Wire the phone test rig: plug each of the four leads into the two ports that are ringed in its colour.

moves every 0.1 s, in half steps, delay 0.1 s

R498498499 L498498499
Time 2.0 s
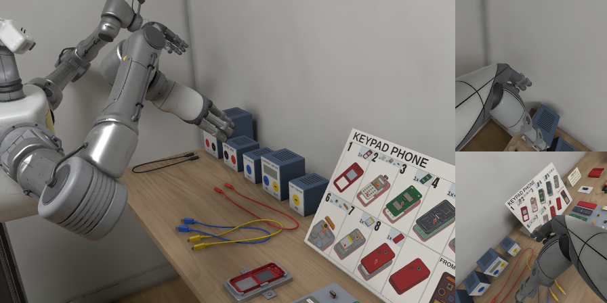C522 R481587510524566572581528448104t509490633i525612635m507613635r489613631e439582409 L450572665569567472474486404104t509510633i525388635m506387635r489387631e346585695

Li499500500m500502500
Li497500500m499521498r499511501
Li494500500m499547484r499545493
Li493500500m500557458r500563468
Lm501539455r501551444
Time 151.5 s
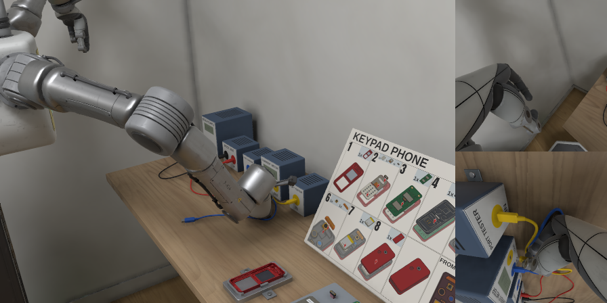C522 R514660554511508599490599493000t517540635i518558636m507548568r489547560e462570461 L385561620508600497512496401010t517468622i518431623m507453580r489457571e365481671

R499498502496500495500t503522492i504478491
R502494505485498490500t503530487i505470486
R505490507478496486500t504535484i506466482
R507486508476496482500t504530487i506470486
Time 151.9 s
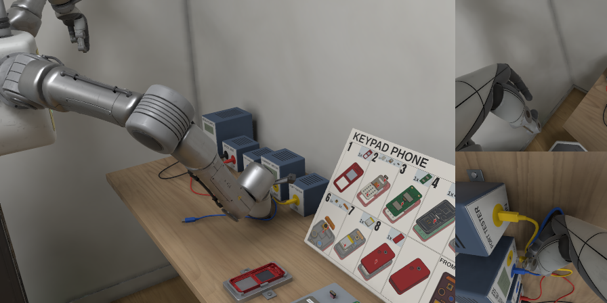C522 R514660554510515598495599486000t517540635i518557636m507548568r489547560e464567463 L385561620508600497513496401010t517468622i518431623m507453580r489457571e365481671

R506488506481498485500t503528488i505472487
R504490505t504533485i506468484
R501494503497500498500t504532486i506469484m500500499r500500499
Rt503526490i505475489
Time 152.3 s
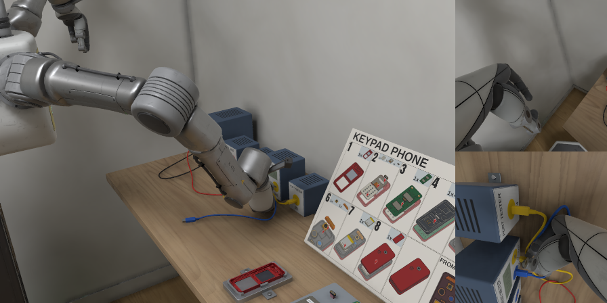C522 R516658555511524596503597475000t517540635i518557636m507548568r489547560e465562465 L385561620508600497513496401010t517468622i518431623m507453580r489457571e365481671

Rt503526490
Rt503526490
Rt503526490
R499500502505500503500t503526490m500500501
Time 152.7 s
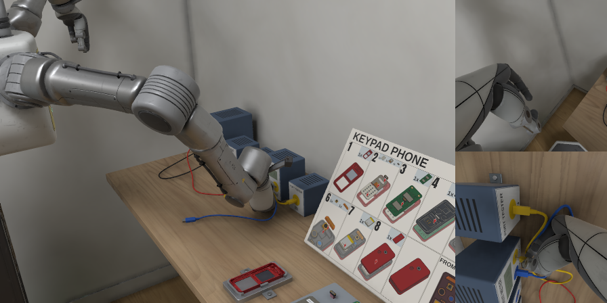C522 R516658555511525596503597475000t517539635i518557636m507548567r489547560e465562465 L385561620508600497513496401010t517468622i518431623m507453580r489457571e365481671

R499506502516500509500t503526490
R498510499524498514500t503529488i505472487r500500501
R499510497528500515500t504533485i506468484e493552496
R500506500524500511500t505537482i508464480
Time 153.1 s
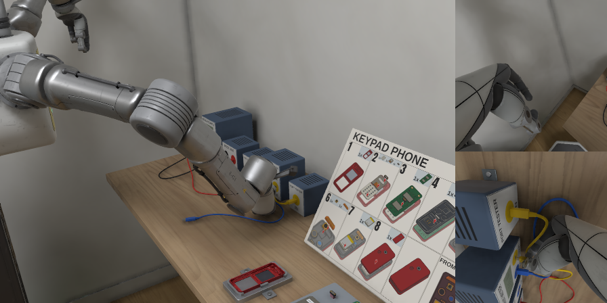C522 R516660555509511599494599489000t517540635i518557636m507548568r489547560e464570464 L385561620508600497512496401010t517468622i518431623m507453580r489457571e365481671

Rt506541478i508460476
Rt505540479i508461477
Rt506541479i509460476
Rt505539480i508462478
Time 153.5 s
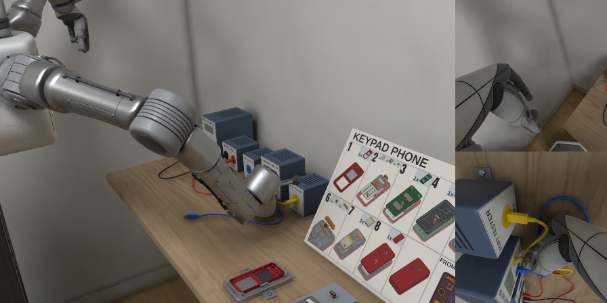C522 R516660555508507599492600494000t517540635i518557636m507548568r489547560e463572463 L385561620508600497512496401010t517468622i518431623m507453580r489457571e365481671

Rt506543477i509457474
R500498500t507548471i511453468
Rt507548471
R502498501t507548471i511452467
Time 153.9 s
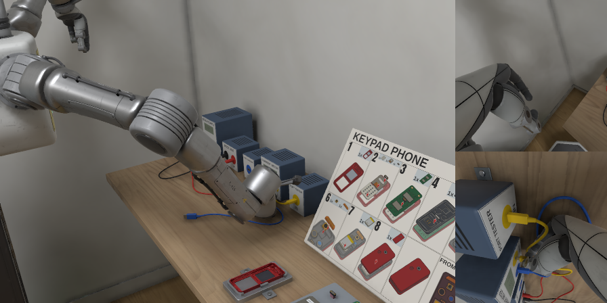C522 R516660555508507599492600494000t517542634i518559637m507548568r489547560e463572463 L385561620508600497513496401010t517468622i518431623m507453580r489457571e365481671

R503498504t507546473i511451468
R503498504t506542475i511451469
R501498503502500501500t506542473i512447466
Rt506542473
